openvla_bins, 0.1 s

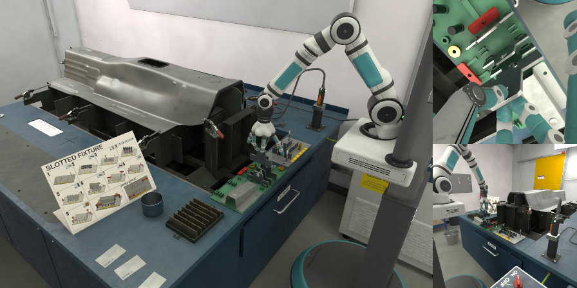R 212 26 1559, -1 86 50, -62 39 -68, 2, tips 0 -8 146, 92 -30 144, 6 8 147, -6 7 147, -90 -29 145. Base. Camera 996, 0 -87 -50

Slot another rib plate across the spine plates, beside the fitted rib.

140 118 142 128 128 128 0 128 128 128 128 128 128 128 128 128 128 128 128 128 128 128 128 128 128
